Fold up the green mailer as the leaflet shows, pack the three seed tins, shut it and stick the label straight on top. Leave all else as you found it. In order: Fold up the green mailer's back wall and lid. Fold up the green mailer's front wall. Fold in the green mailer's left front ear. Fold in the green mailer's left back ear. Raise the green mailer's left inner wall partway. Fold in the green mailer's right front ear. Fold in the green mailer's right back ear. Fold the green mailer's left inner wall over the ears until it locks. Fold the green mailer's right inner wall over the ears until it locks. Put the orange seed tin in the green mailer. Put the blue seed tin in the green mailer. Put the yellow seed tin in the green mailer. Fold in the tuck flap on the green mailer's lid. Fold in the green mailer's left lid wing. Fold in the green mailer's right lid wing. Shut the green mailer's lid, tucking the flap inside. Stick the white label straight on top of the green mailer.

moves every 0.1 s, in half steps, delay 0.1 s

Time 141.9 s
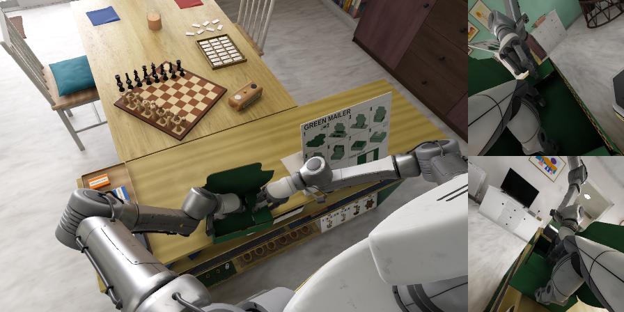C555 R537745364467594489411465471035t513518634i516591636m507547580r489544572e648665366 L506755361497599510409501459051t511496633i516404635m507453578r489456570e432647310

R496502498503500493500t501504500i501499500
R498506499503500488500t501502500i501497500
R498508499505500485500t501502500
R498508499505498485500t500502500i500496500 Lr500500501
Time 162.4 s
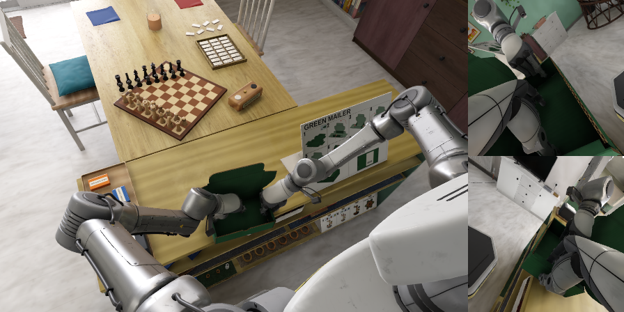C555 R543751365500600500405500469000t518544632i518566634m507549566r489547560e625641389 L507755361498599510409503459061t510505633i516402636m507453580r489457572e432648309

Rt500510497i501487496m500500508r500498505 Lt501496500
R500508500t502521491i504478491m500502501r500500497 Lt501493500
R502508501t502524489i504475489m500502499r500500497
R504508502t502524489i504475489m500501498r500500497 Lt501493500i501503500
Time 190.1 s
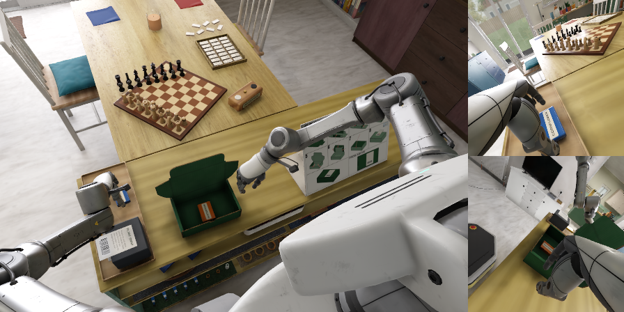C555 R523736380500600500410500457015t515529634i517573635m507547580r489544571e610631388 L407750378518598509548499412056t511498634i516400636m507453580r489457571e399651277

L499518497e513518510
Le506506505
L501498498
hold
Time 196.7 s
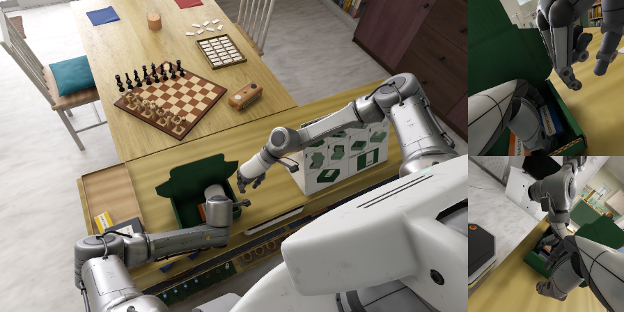C555 R523736380500600500410500457015t515529634i517573635m507547580r489544571e610631388 L500754373519598508539500408044t512490634i517408636m507451568r489453560e432676297

Lt499477497
Lt499477497
L499498497t499477497
Lt499477497
Lt499488499i500511499
Lt500501500i500501500
Li500499500
hold
Lt500499500i500499500
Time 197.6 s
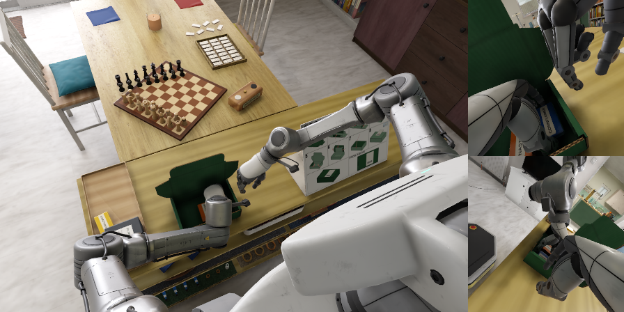C555 R523736380500600500410500457015t515529634i517573635m507547580r489544571e610631388 L500754373519598508539500408046t512491634i517407635m507451568r489453560e431676297

Lt500501500i500499500
Lt499504500i500496500
Li500496500
Lm500501503r500501502
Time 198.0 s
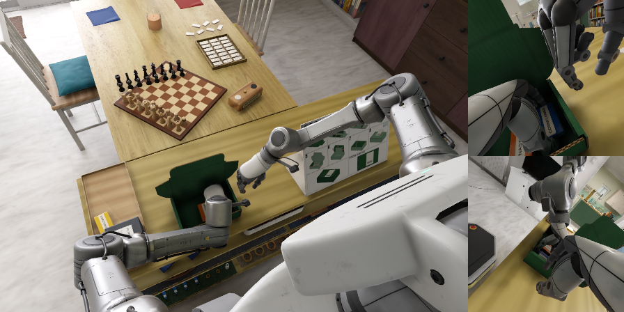C555 R523736380500600500410500457015t515529634i517573635m507547580r489544571e610631388 L500754373519598508539500408050t511494634i517404635m507451568r489453560e431676297

Lm500501506r500501505
Lm500500506r500501506
Lm500500507r500501506
L499486497m500500506r500501505
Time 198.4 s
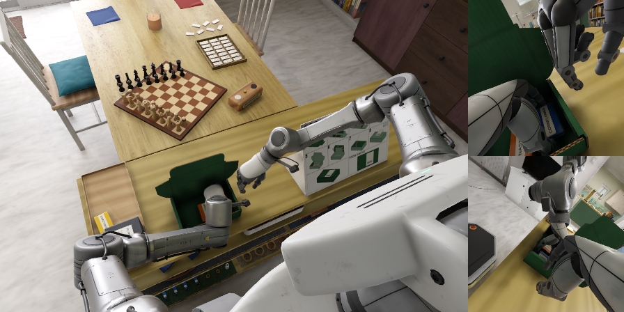C555 R523736380500600500410500457015t515529634i517573635m507547580r489544571e610631388 L500754373519598508539500408053t511496634i517402635m507452573r489455566e431676297

L499462497m500501505r500502504
L502434496m500501503r500501503e478470514
L502410490e474460518
L487408481m500500501e461456508
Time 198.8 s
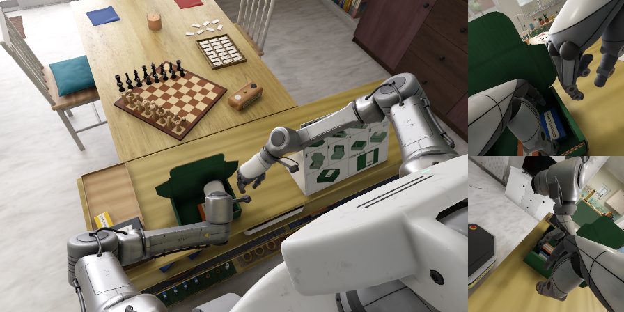C555 R523736380500600500410500457015t515529634i517573635m507547580r489544571e610631388 L500744373519598508539500408052t511496634i517402635m507453579r489456571e429673298

L460422468e446456488
L430446460499498502500e435458469
L410472457498496504500e433462455
L402490455496494505500e435466445
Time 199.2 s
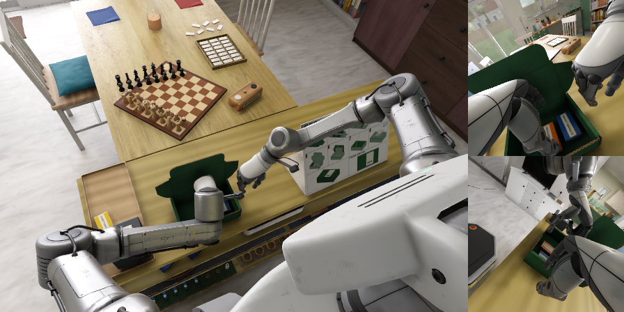C555 R523736380500600500410500457015t515529634i517573635m507547580r489544571e610631388 L490730367518598508540500408052t511496634i517402635m507453580r489456571e418664295

L400496454495494506500e440466440
L402496455497494507500e444462440
L400498454497494505500e445458438
L399496456497494505500e450456438
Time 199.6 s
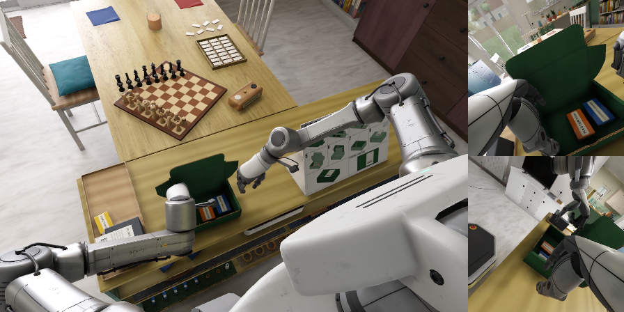C555 R523736380500600500410500457015t515529634i517573635m507547580r489544571e610631388 L469730358514599506544500410052t511496634i517402635m507453580r489456571e405657283

L401496457497494505500e453456436
L402496464497496505500
L403496476495496506500
L403494498495494506500
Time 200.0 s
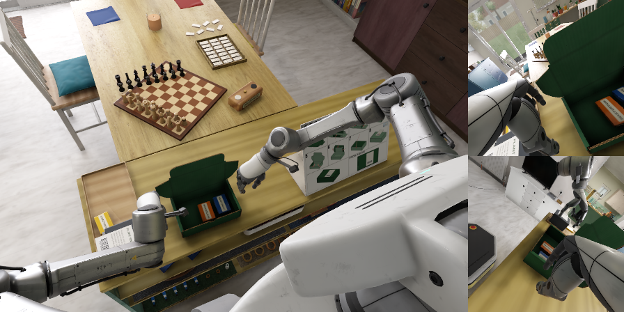C555 R523736379500600500410500457015t515529634i517573635m507547580r489544571e610631388 L448729350510599505547500412052t511496634i517402635m507453580r489456571e395648269

L405492528497494505500e485458499
L404494534497494505500
L400494523497494507500
L398498505497494507500
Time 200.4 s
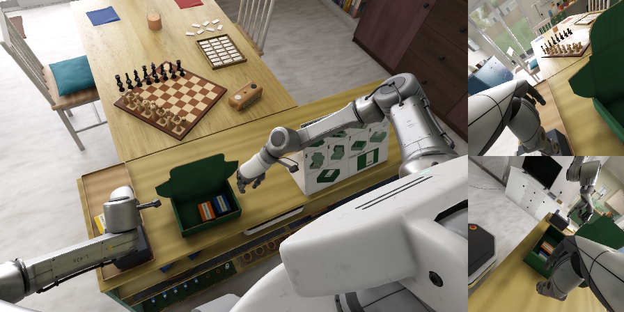C555 R523736380500600500410500457015t515529634i517573635m507547580r489544571e610631388 L427728354506600502550499414052t511496634i517402635m507453580r489456571e391640265

L395498492499494506500e488470479
L398498487499494506500
L401498488497494505500
L426500492498496504500
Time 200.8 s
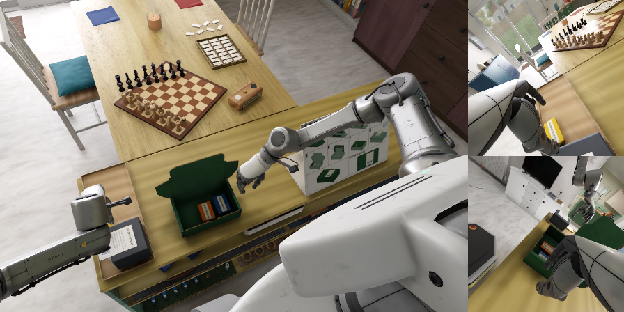C555 R523735379500600500410500457015t515529634i517573635m507547580r489544571e610631388 L408728354502600501554500416052t511496634i517402635m507453580r489456571e389633261

L458500495
L482500496499498502500
hold
hold
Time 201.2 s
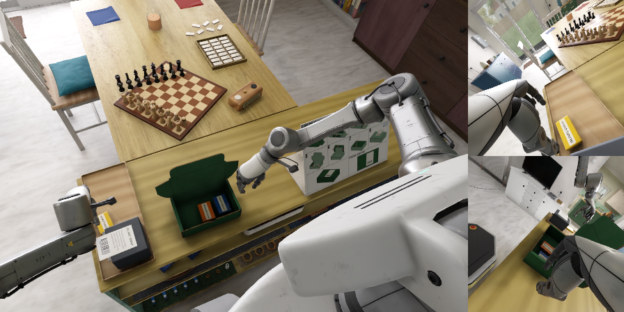C555 R523736380500600500410500457015t515529634i517573635m507547580r489544571e610631388 L397729352501600500555499417052t511496634i517402635m507453580r489456571e388631258

hold
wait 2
L504498500
hold
hold
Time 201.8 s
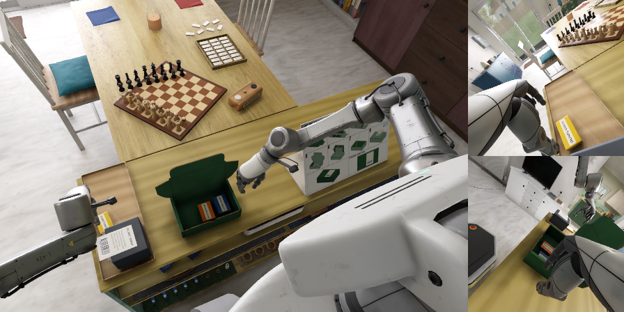C555 R523736380500600500410500457015t515529634i517573635m507547580r489544571e610631388 L397729352501600500556499417052t511496634i517402635m507453580r489456571e388632258

hold
L500522496502504501500t500501500
L498548495502506501500e509532509
L496562494501506503500
